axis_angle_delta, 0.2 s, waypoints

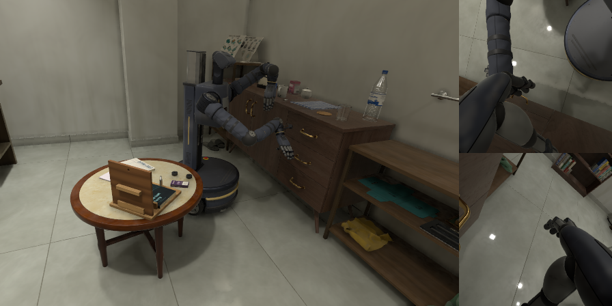R 569 -52 538, 4 -3 -100, 65 -76 5, 96, tips 15 -36 106, 21 129 107, 4 130 108, -12 131 105, -30 124 85. L 378 120 827, -4 53 -85, -7 85 53, 96, tips 15 12 123, 21 -106 124, 4 -106 125, -13 -107 122, -28 -104 102. Base. Camera 633 -1623 1199, -25 88 -41, 95 31 9

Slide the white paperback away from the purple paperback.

right position: 0.0 0.0 0.1; rotation: -0.08 -1.00 0.03 0.1; thumb: 0.1 0.0 0.1; index: 0.0 0.0 0.0; middle: 0.0 0.0 0.0; ring: 0.0 0.0 0.0; little: 0.0 0.1 -0.1
left position: -0.1 0.0 0.0; rotation: 0.05 -0.96 -0.27 0.1
base: -8.1 0.0 -0.2
